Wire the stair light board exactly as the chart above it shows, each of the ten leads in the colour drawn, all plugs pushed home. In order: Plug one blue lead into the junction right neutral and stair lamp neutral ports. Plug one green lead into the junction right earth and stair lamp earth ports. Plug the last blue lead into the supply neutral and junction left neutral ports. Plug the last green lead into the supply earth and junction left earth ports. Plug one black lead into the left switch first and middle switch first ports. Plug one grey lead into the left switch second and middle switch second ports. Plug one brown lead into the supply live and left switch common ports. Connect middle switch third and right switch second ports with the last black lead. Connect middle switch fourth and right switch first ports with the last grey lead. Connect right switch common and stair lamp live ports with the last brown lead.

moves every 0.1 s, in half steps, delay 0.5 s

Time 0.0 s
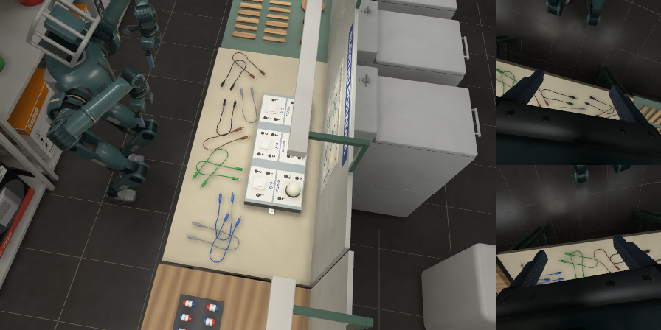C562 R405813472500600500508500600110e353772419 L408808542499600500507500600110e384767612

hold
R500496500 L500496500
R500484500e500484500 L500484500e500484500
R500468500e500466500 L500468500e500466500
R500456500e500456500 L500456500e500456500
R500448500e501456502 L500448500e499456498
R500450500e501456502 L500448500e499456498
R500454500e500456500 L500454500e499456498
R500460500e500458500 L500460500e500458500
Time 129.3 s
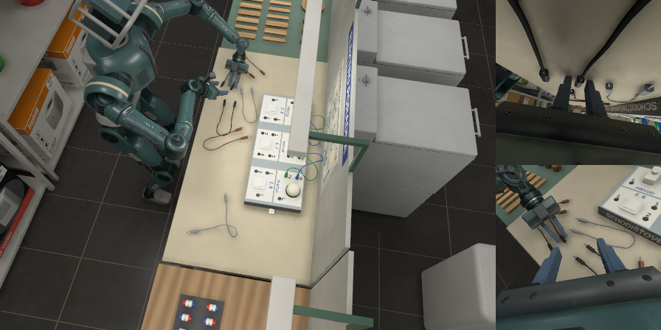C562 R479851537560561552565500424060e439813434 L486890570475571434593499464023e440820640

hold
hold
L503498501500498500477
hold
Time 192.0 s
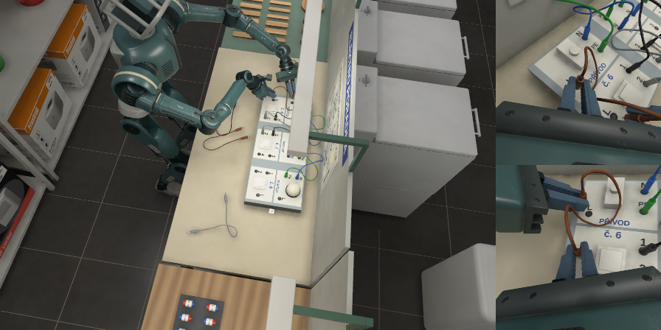C562 R542870544569571514519500402011e468824471 L562873543526567430407499464011e486819619

R500512500 L500510500
R500510500 L500512500
R500510500 L500510500
R500512500 L500512500
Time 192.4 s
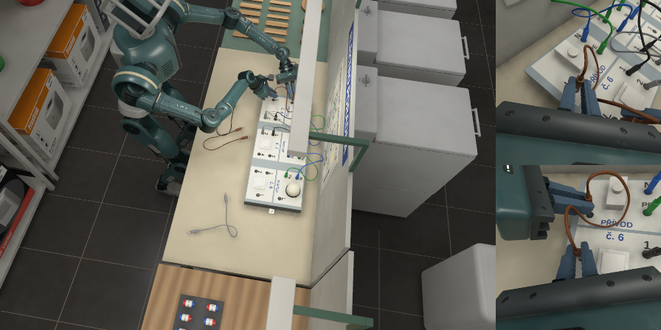C562 R543872544568572514519500402011e468825472 L562875542527564428407499464011e485821618

R499514498 L501512502
hold
L499510503
R500502500 L501502502
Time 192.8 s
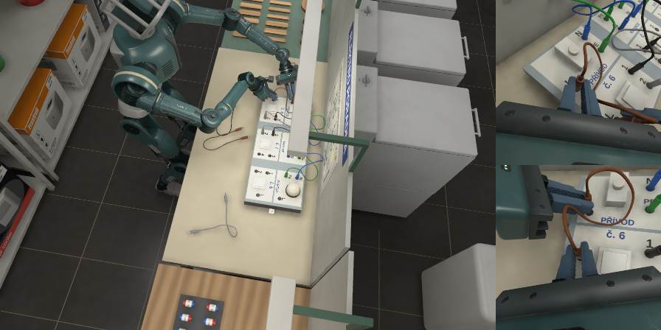C562 R544874544568572514519500402011e468826473 L562877541527564428407499465011e485822617

hold
hold
R500500500500500500500
hold
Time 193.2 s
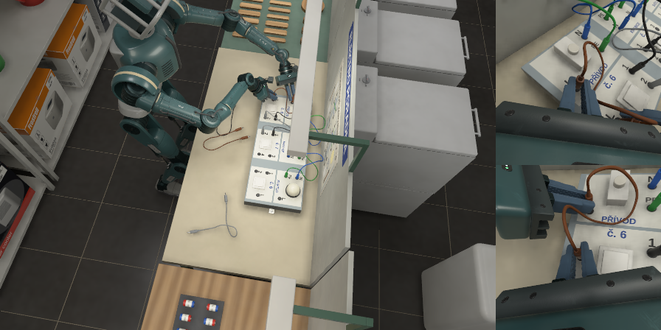C562 R543875545569571514519501402011e467826473 L562877541527564428407499464011e485823617

hold
R499510498 L499512503
R498518497 L498522504501500502500
R498524497499500503500 L497528502504500502500
R500524496499502506500 L497528502505500504500
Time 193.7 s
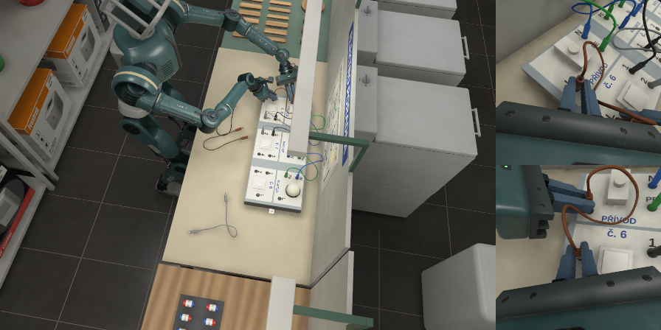C562 R543875545569571514519500402011e467826473 L562877541526564428406499465011e485823617

R499530494497502507500 L495532503508500505500
R499532494 L493536504
R498532492 L493540504
R498532492 L493542504
R498532492497502507500 L493536504507502507500
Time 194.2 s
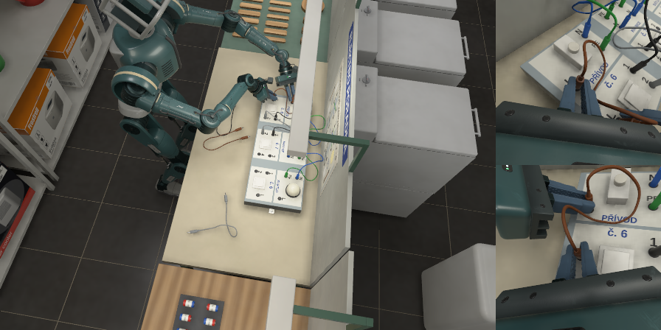C562 R543876545569571514519501402011e467827473 L562878541527564428407499464011e485824616

hold
hold
R500518496499500506500 L498520504505500504500
R502506499499500503512 L501506502504500502512
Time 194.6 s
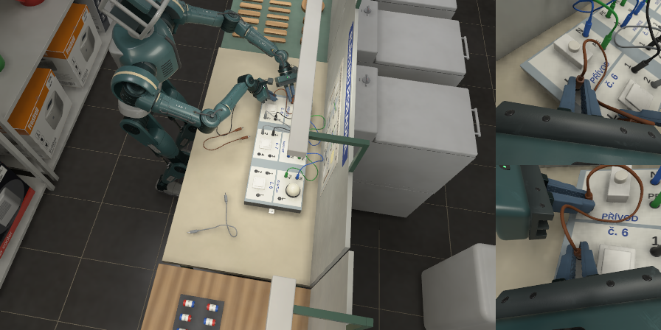C562 R543877545569571514519501402011e467828474 L562880541528563428407499464011e485824616

R501502502 L503504501
hold
hold
L500498500500500500500
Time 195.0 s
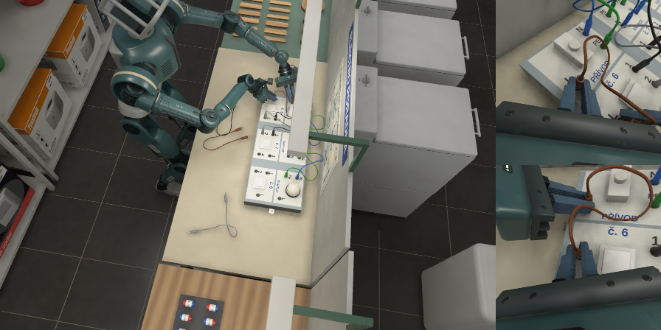C562 R544877545569571514519501402011e467828474 L562880541528563428407499464011e485824616

hold
L500500500
hold
hold
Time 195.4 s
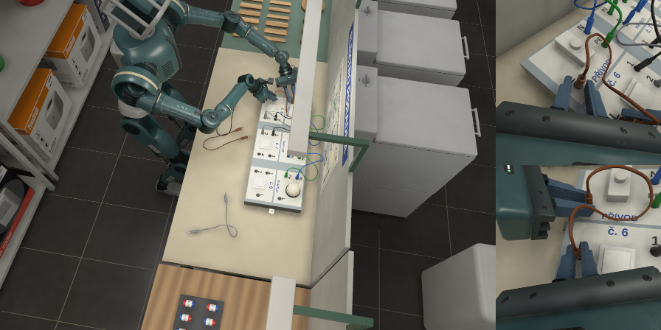C562 R544877545569571513519500402011e467827474 L563880542527565429407499464023e485824616

R496496498 L498496504
R489488497 L496490512
R478476495 L491480524
R467468492 L488470533
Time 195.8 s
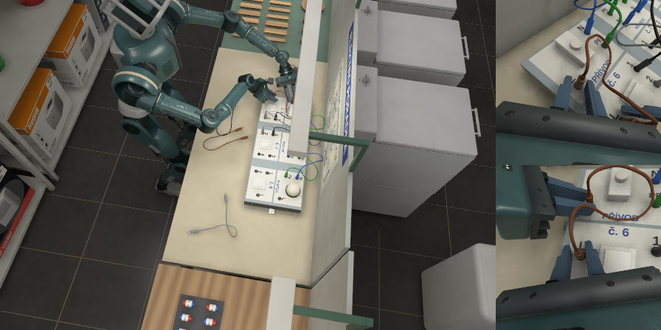C562 R544877545568572513519500402023e467827474 L563880542527565429407499464023e485824616

R454454490 L483456548
R443440488 L475446562
R438434487499500503500 L465440569501502502500
R436432488499500506500e503470470 L455438568504502502500
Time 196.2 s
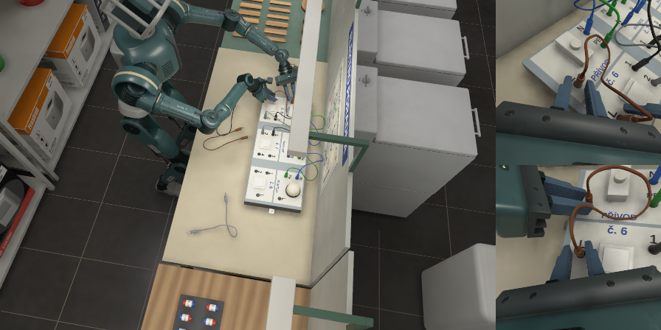C562 R540874544568572514519500402023e467827471 L561877545527565429407499464023e484823620

R443434488498500508500e505466478 L441442564508502502500
R452440490498500513500e507466484 L429444560512500504500
R458446493496500517500 L417450553514500508500
R465450493496500517500 L413456546516502507500
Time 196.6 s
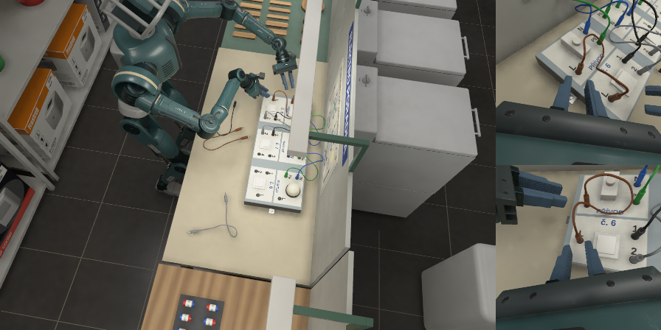C562 R528861541568572514519500402023e466823463 L555865558526566429407498464023e480816635

R472458493496500517500 L420462542516502507500
R478466495498500515500 L432468535513500506500
R485474498499500510500 L453478522509500506500
R490484499499500506500 L471488513505502504500
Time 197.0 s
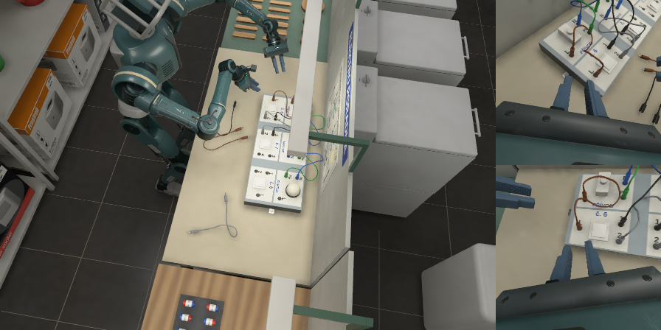C562 R517848540561579512519500402023e468816460 L539853571524573436407499463023e470806652

L485494507
R500498500
R500500500
hold
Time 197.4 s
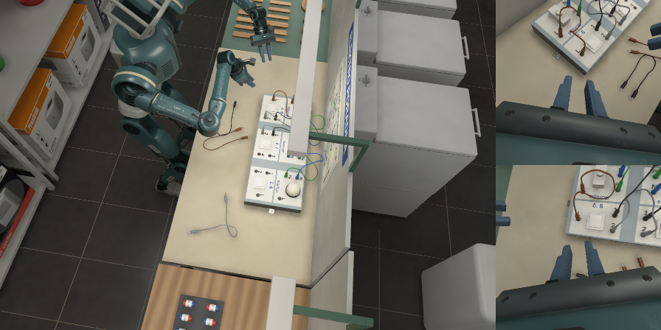C562 R513841539553584511519501402023e469811460 L526847578522578442407498463023e460800660

hold
B499498500
B498494500
B496489500
B495484500
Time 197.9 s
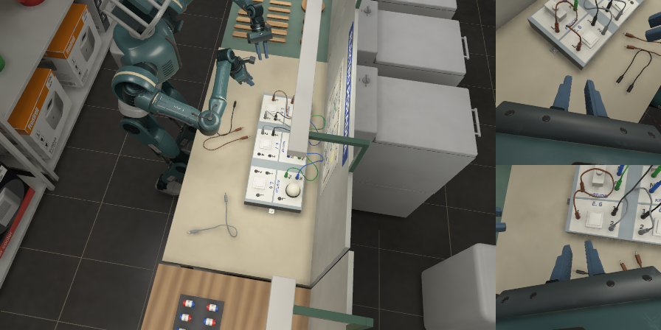C562 R513840539553584511519501402023e469811460 L525846578521579442407498464023e459800661

B493480500
B492476500
B490473499
B489470499
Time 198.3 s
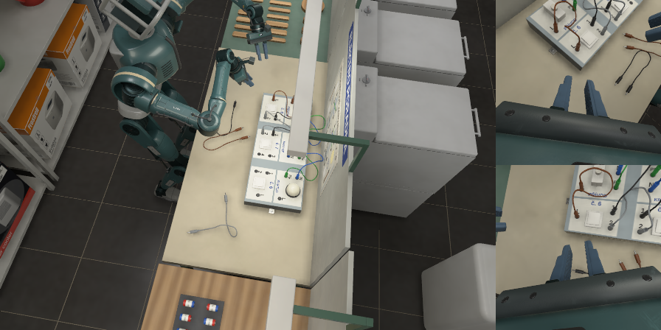C562 R511841536553584511519501402023e468811458 L524847576521579442407498464023e458800659

B489467500
B488465500
B487463500
B487463499
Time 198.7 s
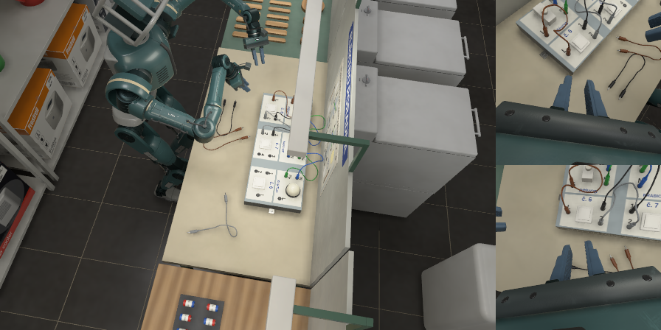C562 R505841525553584511519501402023e463811449 L518847565521579442407498464023e453800650

B487462500
B487463500
B488463500
B488465499
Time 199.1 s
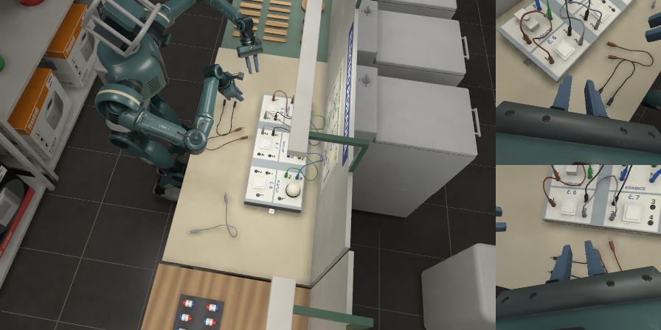C562 R499841513553584511519501402023e455811435 L511847552521579442407498464023e446800636

B488466499
B489469500
B490472500
B492475500
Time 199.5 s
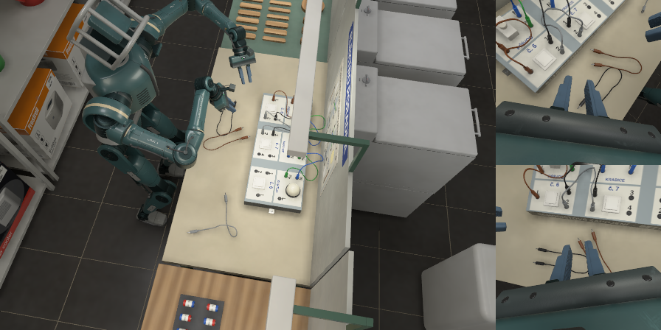C562 R491840497553584511519501402023e447811419 L503846537521579442407498464023e438800620

L501500502 B493479500
B494483500
B495487499
B497491500
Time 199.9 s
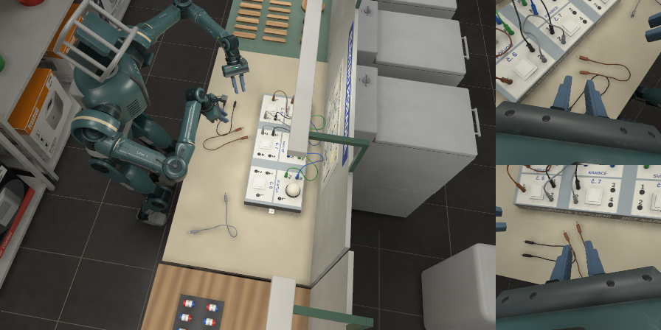C562 R484840484553584511519501402023e440811406 L496846524521579442407498464023e431800608

hold
hold
hold
hold
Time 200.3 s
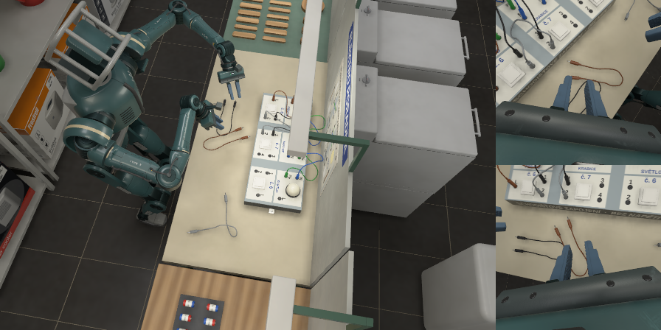C562 R479840477553584511519501402023e436811399 L492846516521579442407498464023e427800600

hold
R498504504501496497537 L500506507507504503500
R494508509501490494500 L500512519515510505500
R488512512503484489500 L501518528529518508500
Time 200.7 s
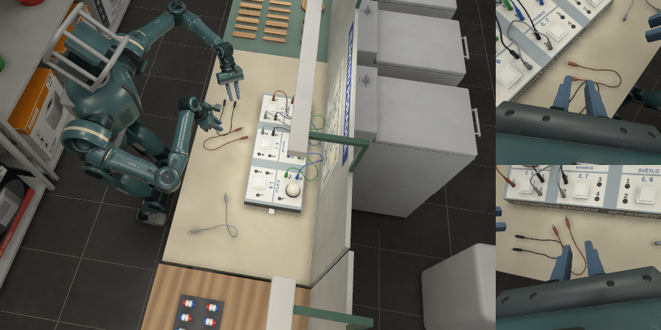C562 R479841476553584511519501402023e436811398 L492846516521579442407498464023e426800599

R486514516505480485500 L499520536541522510500
R484518519506476482500 L498522543554526512500
R480520521506472482500 L499522548563528511500
R480520521507474484500 L499524545568528508500
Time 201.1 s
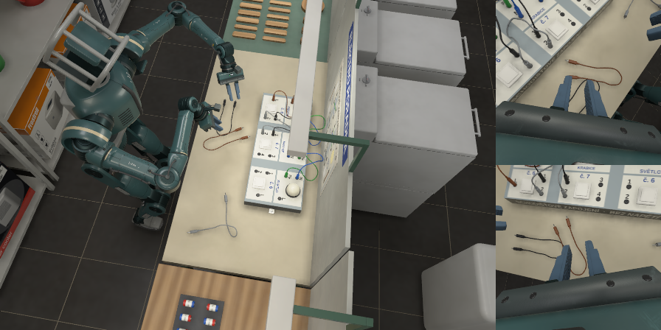C562 R479842478555582514524501403038e435812398 L492848519516583447405498469023e428800599

R483518518508476486500 L500528542571526506500
R485516518508478486500 L499540540572524503500
R486516516509480488500 L500554538572522498500e546494437
R487514517507480489500 L500570535571520494500
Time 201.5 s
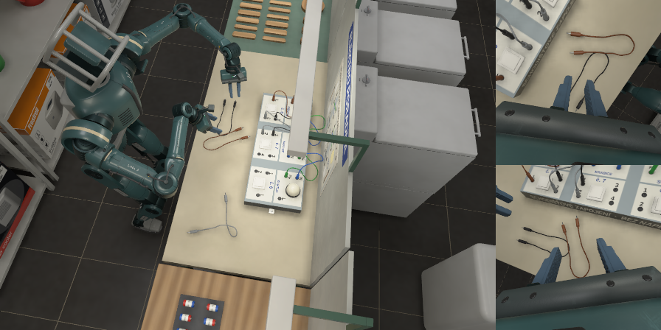C562 R475846482561574528542500409060e433816393 L492853528501599484401499488023e437797591

R488512515505482490500 L500576531566518493500
R488510512506486491500 L499582524554516493500
R494508509506490494500 L498580520541512494500
R496506505503492498500 L498568513526508496500
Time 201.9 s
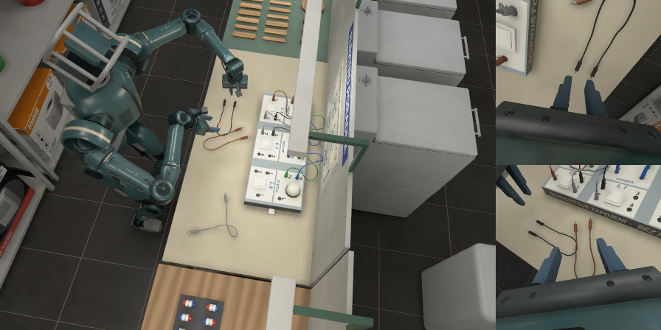C562 R472849486562566542555500417060e429821389 L492862537502593536400499506023e447795579

R498504504502496499500 L500554507512504497500
L501536502
L500524500
L500510500500500500500
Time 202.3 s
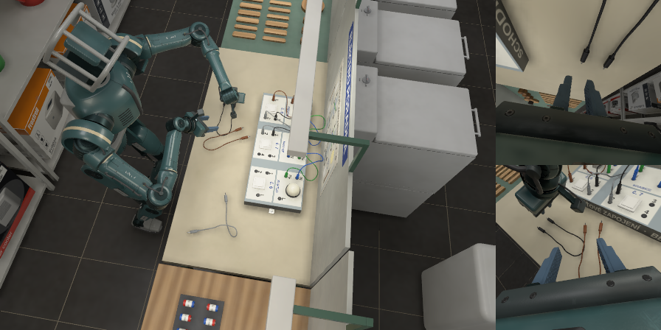C562 R470851488561561550563500423060e426824386 L492879542512573567402500517023e454802565

hold
hold
L500500500
L500502500
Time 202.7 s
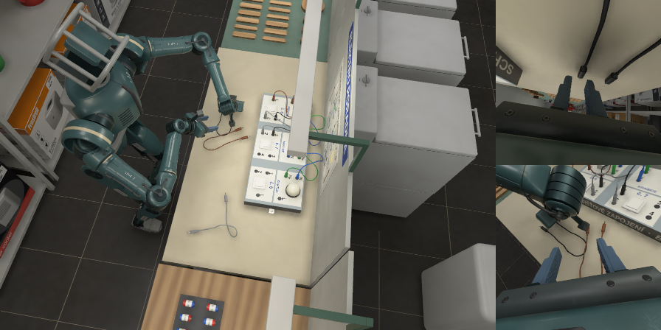C562 R470852488561560551564500423060e426824386 L492886543513571569402500519023e455807561

L499504503
L496508505
L495510508
L497510507500498500500
L499508503
L500510500
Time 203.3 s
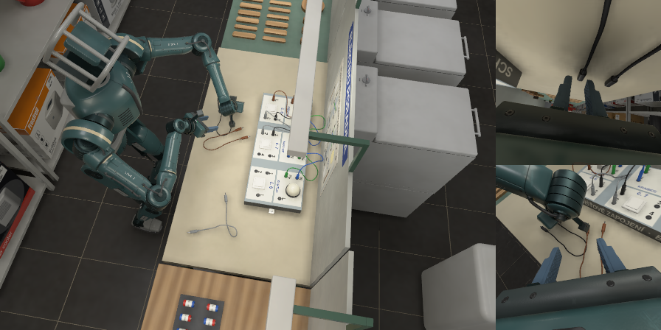C562 R470852488561560551564500423060e426824386 L492886543513571569402500519023e455808561

L500510500
L500510500
L500510500
L500500500
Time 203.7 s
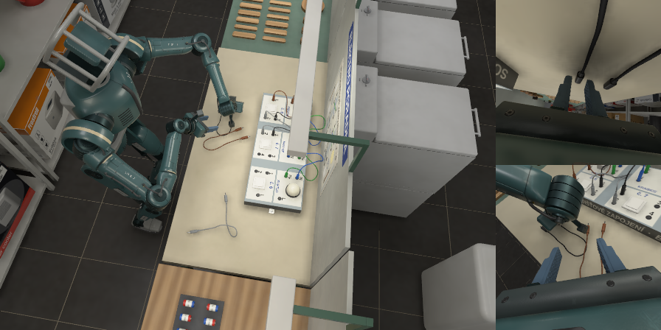C562 R470852488561560551564500423060e426824386 L491888544512571570402500518023e454809562

hold
hold
hold
hold
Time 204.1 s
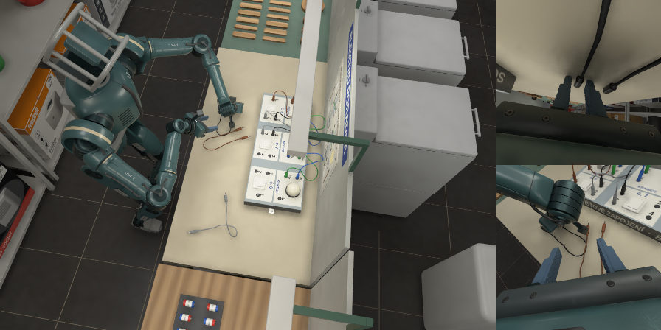C562 R470851488561560551564500423060e426824386 L491890544512570570402500518023e454810561

hold
hold
L500498500500500500477
hold
L500500500
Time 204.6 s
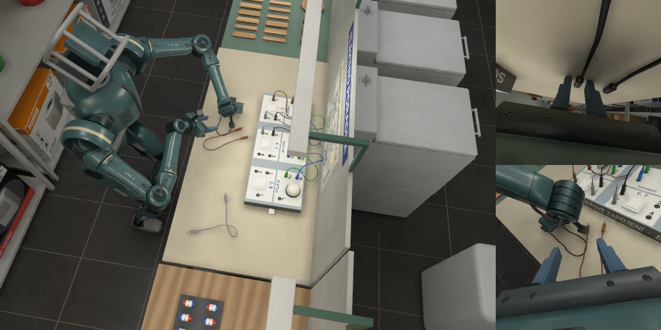C562 R470852488561560551564500423060e426824386 L491890544512571570402500518023e454809561

hold
L500500500
L500492500
L500480500
L498462497493496500500
